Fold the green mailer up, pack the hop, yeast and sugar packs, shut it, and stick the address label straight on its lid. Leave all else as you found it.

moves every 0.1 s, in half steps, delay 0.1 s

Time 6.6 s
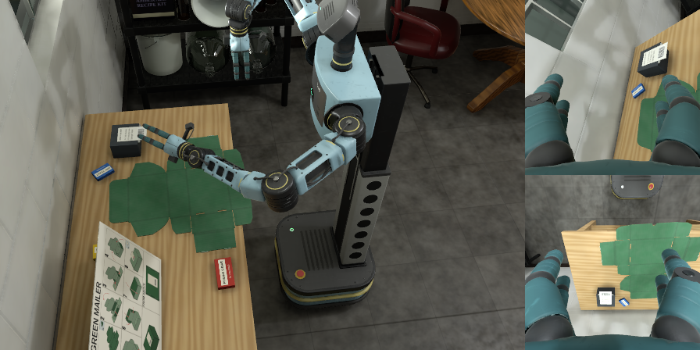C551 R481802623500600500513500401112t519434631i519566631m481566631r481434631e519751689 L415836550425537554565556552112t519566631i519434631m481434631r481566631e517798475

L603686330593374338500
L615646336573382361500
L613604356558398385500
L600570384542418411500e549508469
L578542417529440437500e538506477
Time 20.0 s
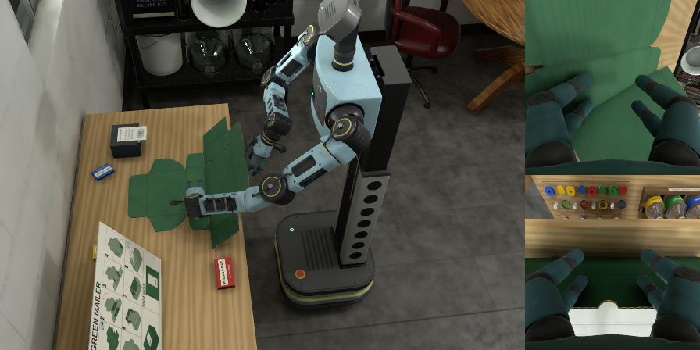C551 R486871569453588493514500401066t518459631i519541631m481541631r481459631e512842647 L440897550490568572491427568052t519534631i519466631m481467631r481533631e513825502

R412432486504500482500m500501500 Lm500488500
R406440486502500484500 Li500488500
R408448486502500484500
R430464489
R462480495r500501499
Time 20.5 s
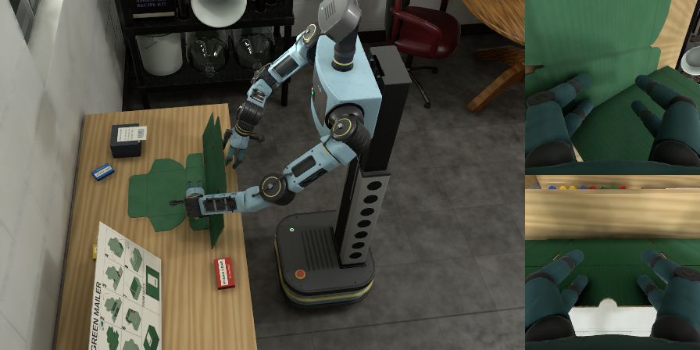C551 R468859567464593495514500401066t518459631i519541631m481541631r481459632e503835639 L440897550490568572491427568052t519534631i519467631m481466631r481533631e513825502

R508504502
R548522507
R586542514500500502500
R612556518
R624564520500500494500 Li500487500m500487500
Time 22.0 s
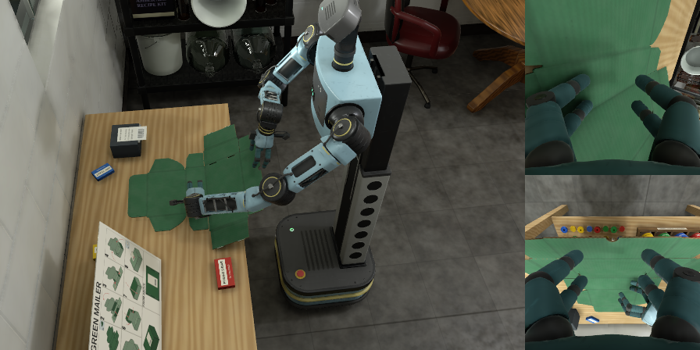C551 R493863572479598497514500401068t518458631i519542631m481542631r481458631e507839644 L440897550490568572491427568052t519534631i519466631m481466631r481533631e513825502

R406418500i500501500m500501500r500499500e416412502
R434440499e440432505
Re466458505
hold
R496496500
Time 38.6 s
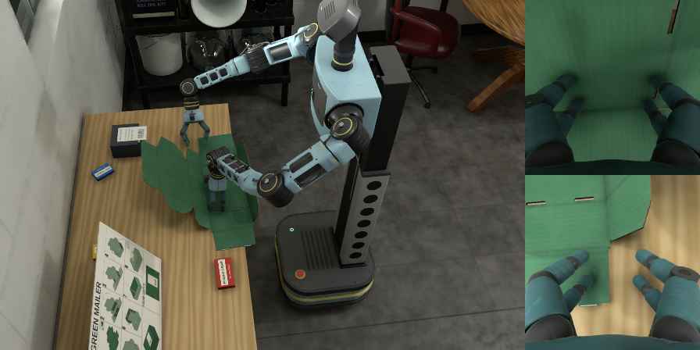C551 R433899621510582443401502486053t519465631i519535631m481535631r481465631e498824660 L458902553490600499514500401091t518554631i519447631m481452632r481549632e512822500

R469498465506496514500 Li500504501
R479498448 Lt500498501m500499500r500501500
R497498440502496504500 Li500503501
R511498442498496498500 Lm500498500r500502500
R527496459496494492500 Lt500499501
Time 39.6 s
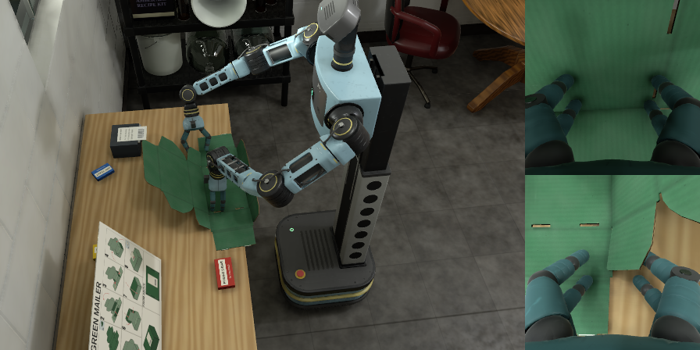C551 R438897610515581444402503479055t519465631i519536631m481535631r481465631e500825663 L458902553490600499514500401091t518554631i519447630m481451632r481550632e512822500

R560474481 Lt500495501i500508501m500503500r500496500
R551476465498500498500i500498500 Lt500496501i500506501m500499500r500501500
R539480453 Li500505501m500496500r500503500
R525484444i500497500 Li500504501r500504500
R513492438 Lm500496500
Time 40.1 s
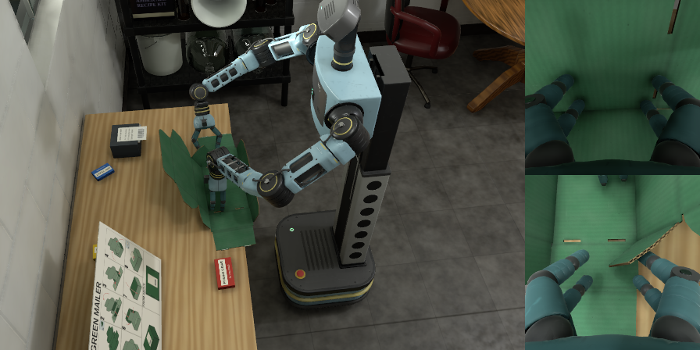C551 R448893605515581443402504479054t519465631i519535631m481535631r481465631e504826671 L458903553490600499514500401091t518554630i519447630m481453632r481547632e512822500

R503500436 Lt500497501i500503502r500503500
R497508436 Lt500495501i500506501m500501499r500499499
R491516440
R489518448
R489518460i500501500
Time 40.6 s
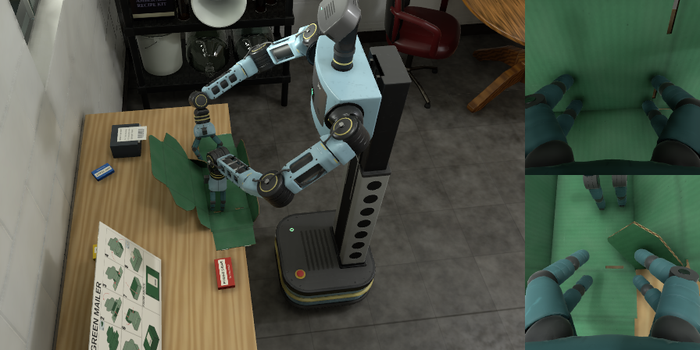C551 R448893593516581443402504478052t519465631i519533631m481535631r481465631e501828662 L458903553490600499514500401091t518553630i519446630m481453631r481547631e512822500

R494508482
R502496508
R509482534 Lr500501500
R513468558
R511452568t500503500i500496500m500496500r500504500e515474566
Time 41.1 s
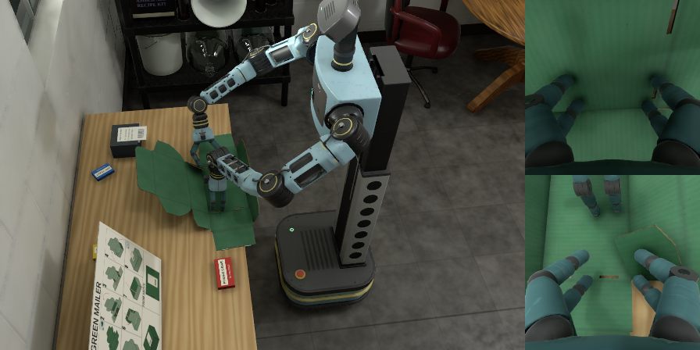C551 R448893593516581443402504479052t519465631i519534631m481535631r481465631e502827664 L458903552490600498514500401091t518553630i519446630m481453631r481547631e512822500

R507434568502500498500t500507499i500489498m500489499r500511498
R501430554508510494500t500514497i500479495m500479496r500521495
R501438534518524488500t500520495i500472491m500472491r500529491
R500456514530542481500t500497501i500506501m500505501r500495501 Lt500496501
R502472496540558477500t500491503i500515504
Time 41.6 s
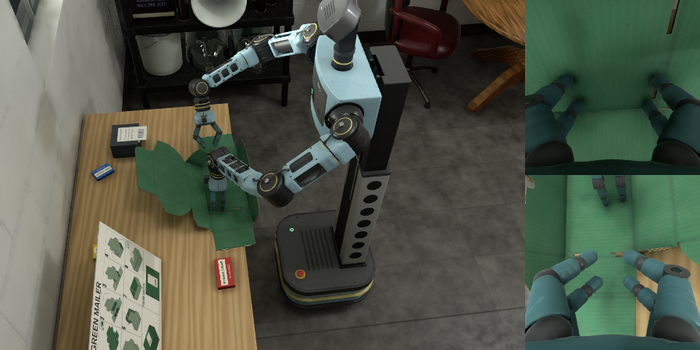C551 R449882604514583447401508486013t519482628i519512626m481513626r481488626e504821675 L458903553490600498514500401091t518553630i519446630m481453631r481548631e512822500

R504482488546570475500t500490503i500517505m500516505r500484505
R506486482550576479500
R506488480550580483500t500501500i500501501m500501501r500498501
R506490480548582487500t500501500
R506490480546584493500t500502499i500496499m500496499r500504499
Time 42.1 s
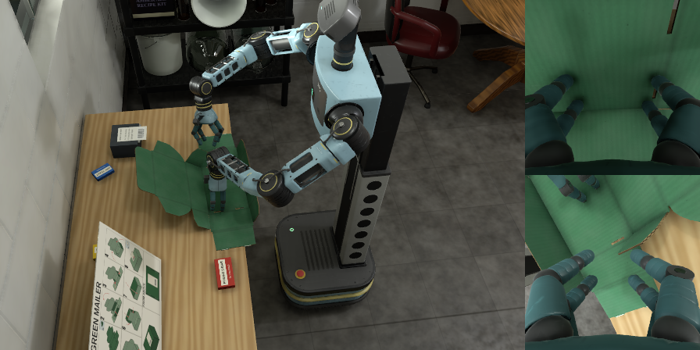C551 R449879602508595470410519538040t519472631i519528631m481528631r481472631e499818671 L458903553490600498514500401091t518553630i519446630m481453631r481548631e512822500

R506490480544586497500t500506499i500490498m500490498r500511498e471492459
R506494480540582501500t500503500i500495499m500494499r500506499
R502500482532572503500t500510498i500485496m500485496r500515496
R500508486524554506500t500501500i500498500m500497500r500503500
R498518492514532504500t500508498i500487497m500488497r500513497
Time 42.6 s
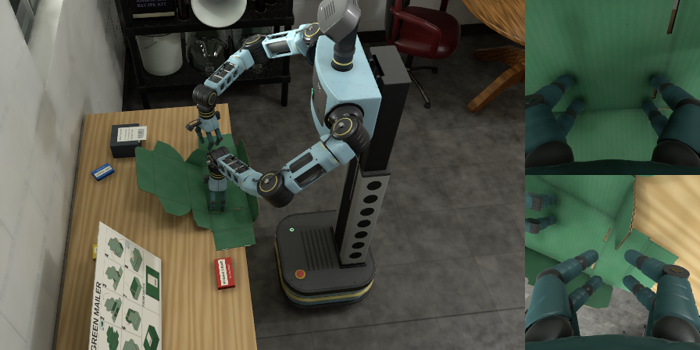C551 R450878599500600495445504583021t519480630i519517629m481517629r481483629e495818663 L458903553490600498514500401091t518553630i519446630m481453631r481548631e512822500

R498520496t500498501i500506502m500506502r500494502
R498516498
Rt500496502
hold
hold
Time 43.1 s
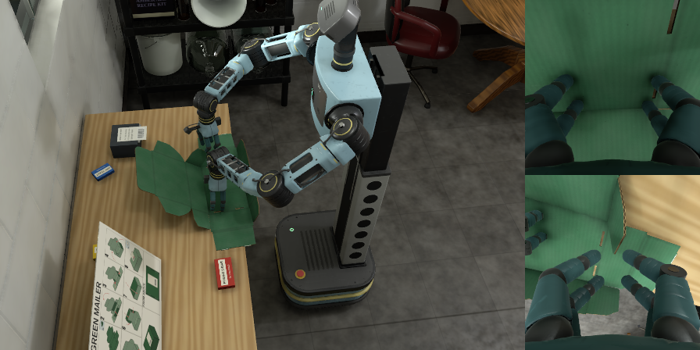C551 R449881599498600500453500588026t519478631i519521630m481521631r481480631e494819661 L458903553490600498514500401091t518553630i519446630m481453631r481548631e512822500

hold
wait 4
R498516500t500503499i500497499m500497499r500503499
R496532500500498500500t500508497i500489497m500489497r500511497
R494544500500496500500t500505500i500496501m500496501r500504501
R494546500500494500500t500503501i500498501m500498501r500502501
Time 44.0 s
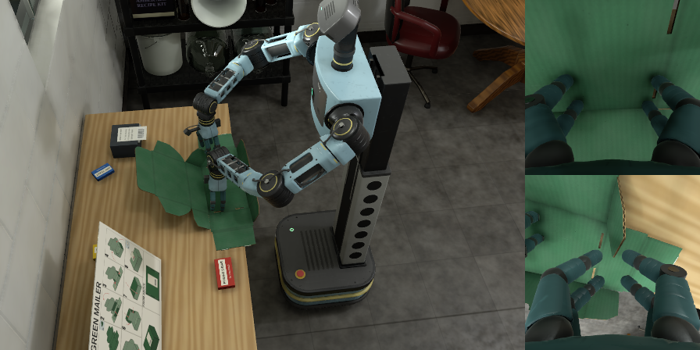C551 R448885599498600500452500588016t519484630i519516629m481515629r481485629e495820660 L458903553490600498514500401091t518553630i519446630m481453631r481548631e512822500

R494546500t500501502i500499502m500499502r500501502
R496544502500496500500t500502499i500495499m500495499r500505499
R496532500t500510496i500484494m500484494r500516494
Rt500505500i500496500m500495500r500505500
R500508498500502502500t500502502i500499502
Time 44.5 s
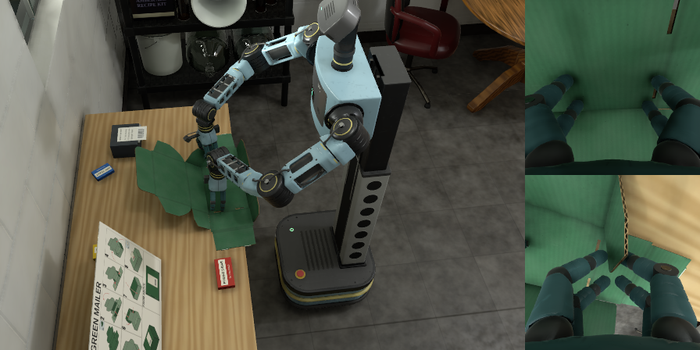C551 R447892599499600499450500587001t519490629i519508628m481507628r481493628e495822658 L458903553490600498514500401091t518553630i519446630m481453631r481548631e512822500

Rt500495502i500506503m500501503r500499503
R502502498m500498501r500502501
R502500498500502500500m500496500r500504500
Rt500503499i500496499m500497499r500503499
R502498496500504500500t500512496i500483493m500486493r500514493
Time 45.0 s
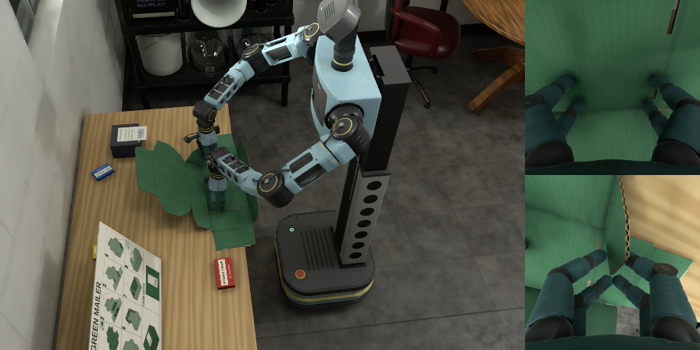C551 R447893599498600499451500587010t519486631i519513631m481507631r481493631e496823658 L458903553490600498514500401091t518553630i519446630m481453631r481548631e512822500

R508500492500512502500t500504500i500495500m500497500r500503500
R514504488498522506500i500500501
R526510478494542514500t500504498i500492496m500489495r500511495
R535516469490556520500t500512493i500480488m500478486r500522486e522522514
R539520461486562524500t500517490i500473482m500471479r500529479
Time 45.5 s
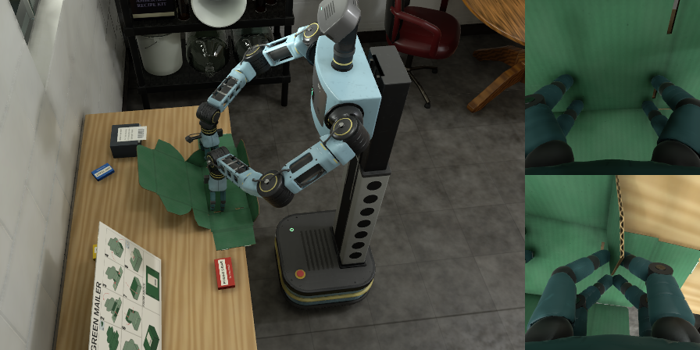C551 R450894596492600498469499595000t519492629i519506629m481505631r481495631e498825659 L458903553490600498514500401091t518553630i519446630m481453631r481548631e512822500

R537526457484560526500m500472480r500528480
R533532455481558528500i500475485m500472481r500528481
R527536455481554528500e546554487
R519538464482542522500i500476485e546554483
R512536476488526514500e540544481
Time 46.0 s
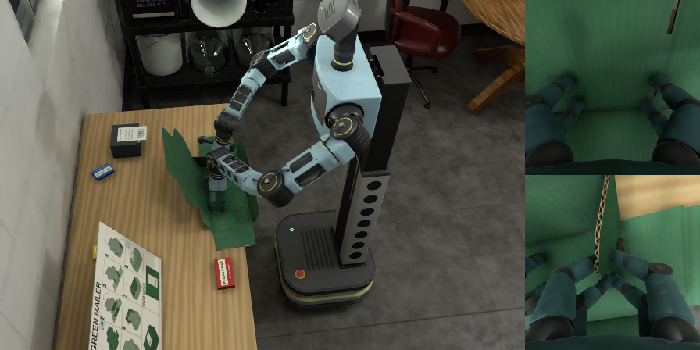C551 R456900588471596494507508599000t519492629i519505629m481505630r481495630e505833658 L458903553490600498514500401091t518553630i519447630m481453631r481548631e512822500

R508528488
R504518494
hold
hold
hold
R502518496500500494500 L502492498i500504501m500499500
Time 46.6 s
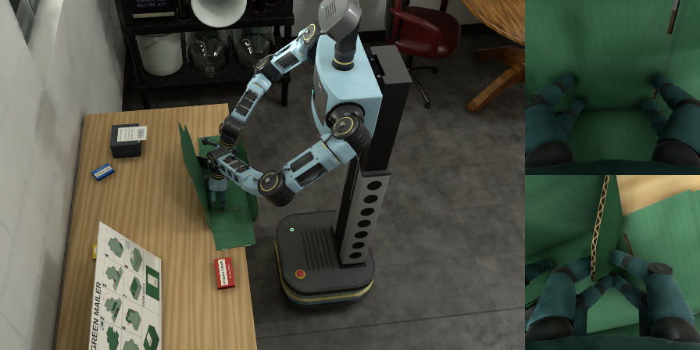C551 R456901587468594493512511599000t519491629i519504628m481505630r481495630e508836657 L458903553490599498514500401090t518554630i519447630m481453631r481548631e512822500

R500518496500500490500e506510488 L504472496t501497500i500503501m500497500r500502500
R500518496498500484500e508512484 L506460492502492502500t501499500i500501501m500495500r500504500
R500518496498500484500e508512482 L510454482506482502500t501500500i500500501m500497500r500502500
R500520498498500482500e504508482 L521462464512460502500e523486440
R498518498498500484500 L533470443518436504500t500498500i500503500m500502500r500498500e542490419
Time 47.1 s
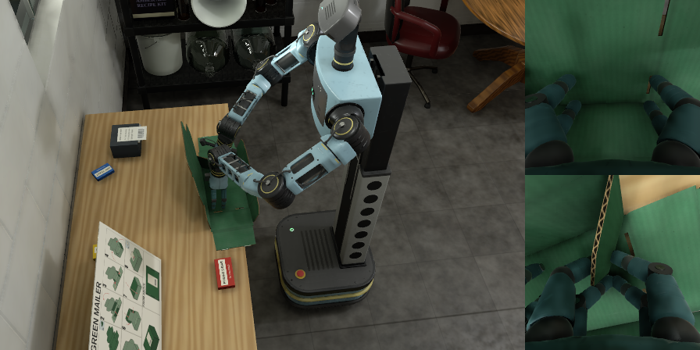C551 R456901586475596493513511598000t519491629i519504628m481505630r481495630e508837655 L460897551489599500519502402086t519551631i519449631m481450631r481550631e514820494

R500518500498500486500 L543474429524420504500t500494501i500509501m500508501r500492501
L547476423526410504500t500496500i500504500m500504500r500497500
R500516500 L547478421528408503500t500492500i500510500m500511500r500489500
L546480419528406503500t500498500i500501500m500501500r500499500
L540486417530408501500t500494500i500508500m500508500r500492500
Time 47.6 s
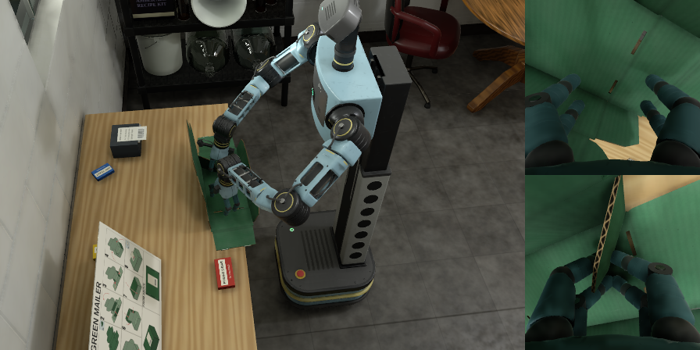C551 R456902586481598491514511598000t519491629i519504628m481505630r481495630e508837654 L468892537484598509568518429071t519544631i519457631m481457631r481543631e528819475

L532494415530408499500t500499500i500499500m500499500r500501500
L522504412532408497500i500499500
L514512410534410495500t499500500i500499500m500499500r500501500
L506518414532416495500
L497518422528428495500t500499500
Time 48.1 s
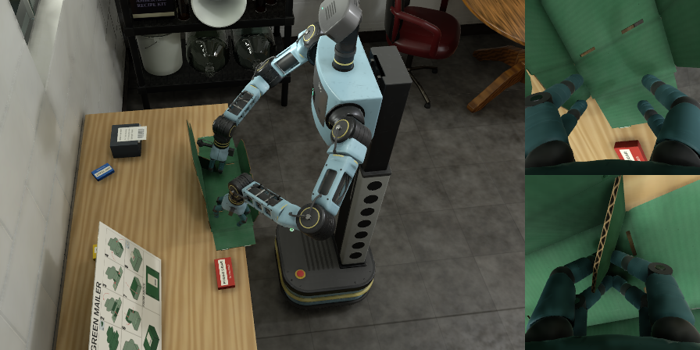C551 R456902586481598491514511598000t519491629i519504628m481505630r481495630e508837654 L473891520476596518596526489068t518542631i519458631m481458631r481542631e544816464

L475518440522446498500t500496500i500506500m500506500r500494500
L455516459514464498500t501500500i500500499m500500499r500500499e492502504
L440516477510480500500i500500499r500501500e470510517
L436514495510492500500t500501500i500498500m500498500r500502500
L444510517518500500500
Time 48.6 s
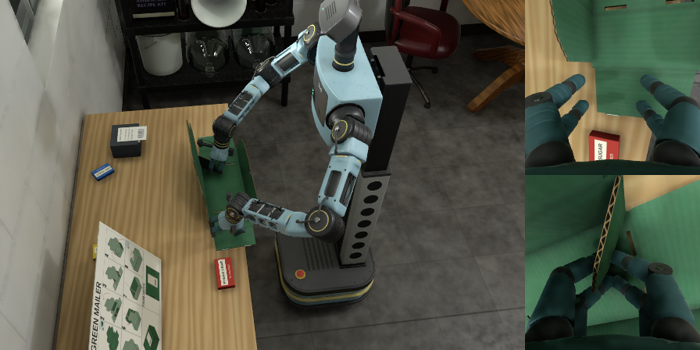C551 R456902586481598492514511598000t519491629i519504628m481505630r481495630e508837654 L466895510472593522595523522065t519541631i519459631m481459631r481541631e543817465

L459506539530504497500
L477504550536506497500
L493502550534506497500
L515500538526504500500
L534498525
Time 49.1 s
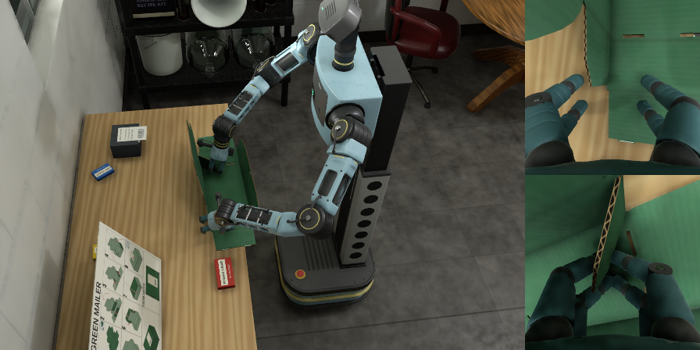C551 R456902586481598492514511598000t519491629i519504628m481505630r481495630e508837654 L460896518475588541596516524066t518541631i519459631m481459631r481541631e540821469

L548496521
L554494525
L553494535
L547496543
L535496551i500503500
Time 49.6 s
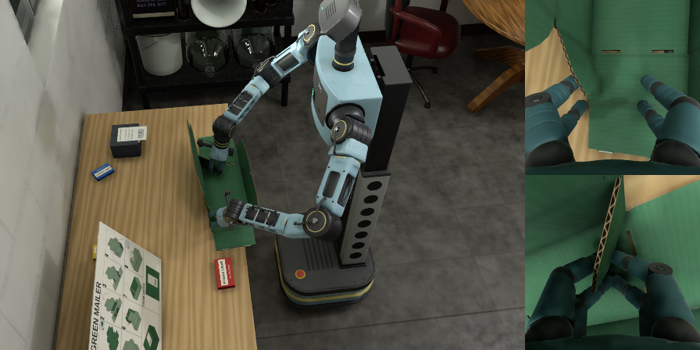C551 R456902586481598492514511598000t519491629i519504628m481505630r481495630e508837654 L469895523475586545596515524068t518541631i519457631m481459631r481541631e546819465

L525496558
L513498560
L501500562i500504499
L487502560500500504500
L473504559498498508500
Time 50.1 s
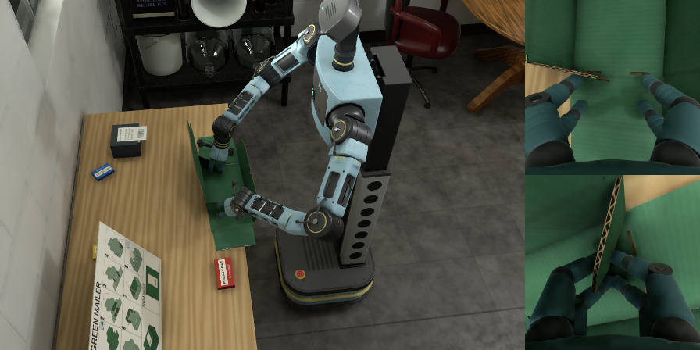C551 R456902586481598492514511598000t519491629i519504628m481505630r481495630e508837654 L473894534475586545596515524066t518541631i519459631m481459631r481541631e544822468

L463506553496498512500
L457508547496496514500e469522531
L457508537496496514500i500500501
L460506527
L476502512
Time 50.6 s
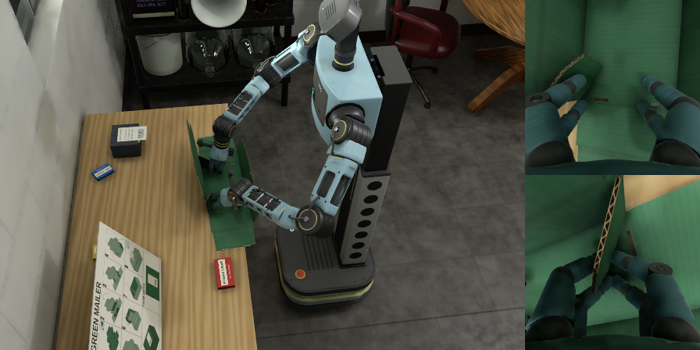C551 R456902586481598491514511598000t519491629i519504628m481505630r481495630e508837654 L466896544467584543594523526063t518541631i519462631m481459631r481541631e539827474

L498500496500500500500i500498501
L529496471502502492500i500497500
L555492445504504484500
L567490421506506484500i500497500
L564492405506506486500i500499500
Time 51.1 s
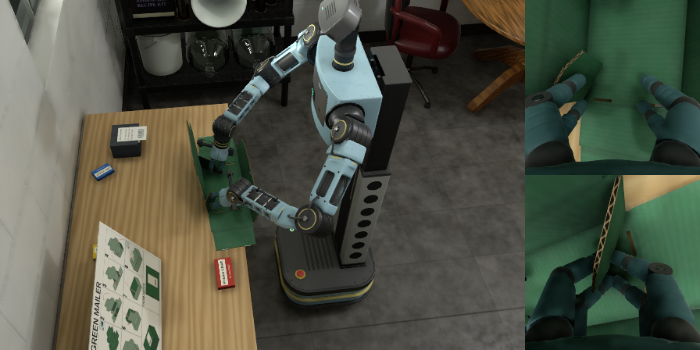C551 R456902586481598491514511598000t519491629i519504628m481505630r481495630e508837654 L469895540471585544595520525065t518541631i519460631m481459631r481541631e543823469

L554498397510506488500t500494500i500509500m500508500r500492500
L544502397514506488500t500487499i500520498m500519498r500481498
L538506405516504488500t500496500i500503500m500504500r500496500
L536506419518504488500t500501500
L545510443514504490500
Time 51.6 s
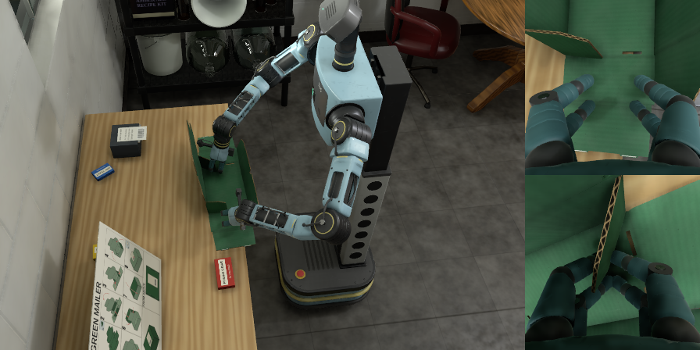C551 R456902586481598492514511598000t519491629i519504628m481505630r481495630e508837654 L479895520480583551597510523047t518533631i519470631m481469631r481531631e552815461

L555510467512504494500t500503500i500495500m500495500r500505500
L572512493506502496500m500497500r500503500
L582512508
L564510513
L538506509
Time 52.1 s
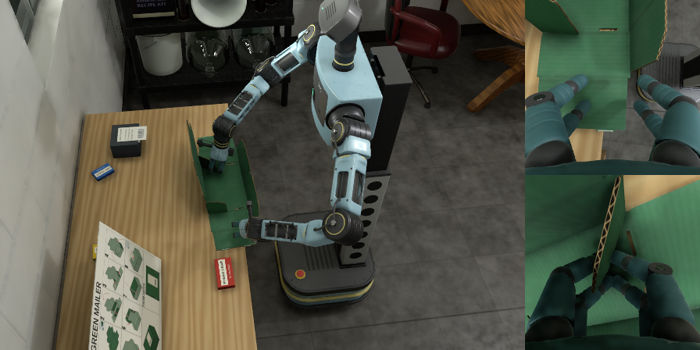C551 R456902586481598492514511598000t519491629i519504628m481505630r481495630e508837654 L492897515483581556597505522058t518537631i519463631m481463631r481537631e560810458

hold
hold
hold
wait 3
L496502502
hold
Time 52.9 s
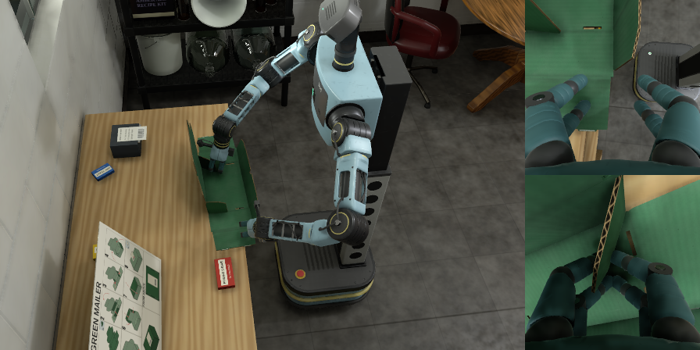C551 R456902586481598492514511598000t519491629i519504628m481505630r481495630e508837654 L495897516484581557598504522058t518537631i519463631m481463631r481537631e561810458

hold
hold
hold
L496500510t500502500i500498500m500498500r500502500
L490500522
L485500542
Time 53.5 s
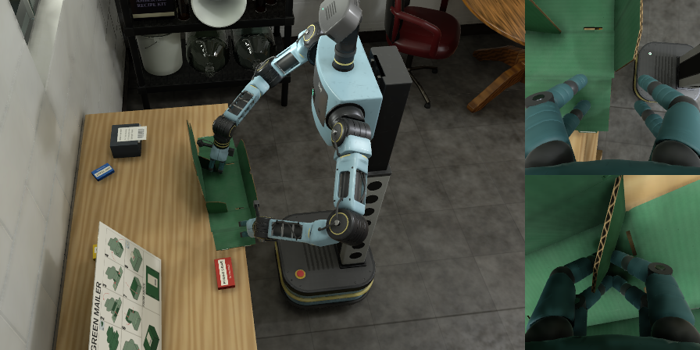C551 R456902586481598492514511598000t519491629i519504628m481505630r481495630e508837654 L495898517484581557598504522060t518538631i519462631m481462631r481538631e560811458

L481500558
L473496551
L463492531
L450488509
L438488497e464514513
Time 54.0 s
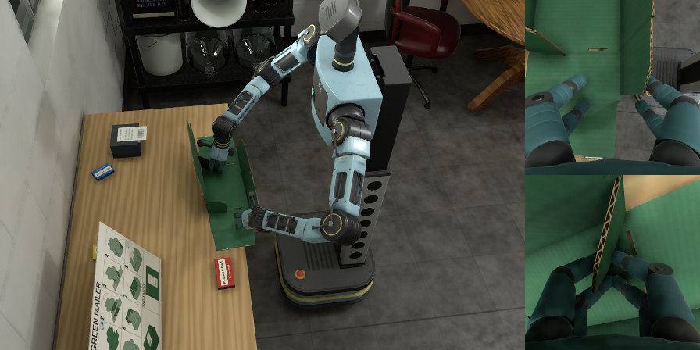C551 R456902586481598492514511598000t519491629i519504628m481505630r481495630e508837654 L489897525484581556598504522061t518539631i519461631m481461631r481539631e556815461

L432488497e458516517
L430492503e456518519
L436492519
L445492533
L459490547t500498500
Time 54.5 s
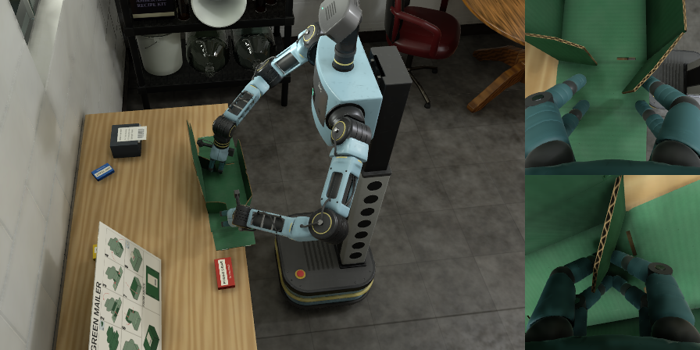C551 R456902586481598492514511598000t519491629i519504628m481505630r481495630e508838654 L476895527484581557598504521063t518540631i519461631m481461631r481539631e547819465

R500516502 L473490557
L487494562
L497498566
L509504566
L515508562
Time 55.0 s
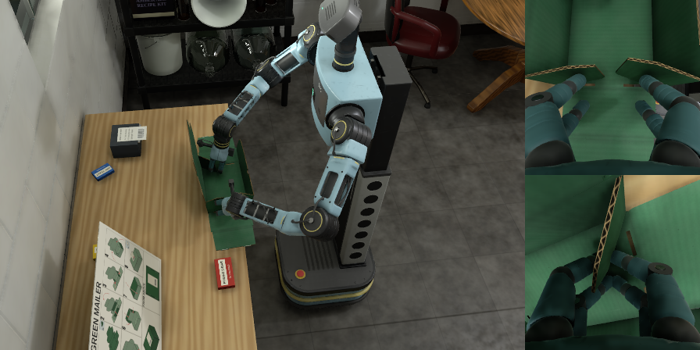C551 R456902586481598492514511598000t519491629i519504628m481505630r481495630e508838654 L474894538484581556598504521061t518539631i519461631m481461631r481539631e542823469

L519510552
L517508536t501500501
L504504508
L494496480t501501501i500499500m500499500r500501500
L487490456498500502500t500501500
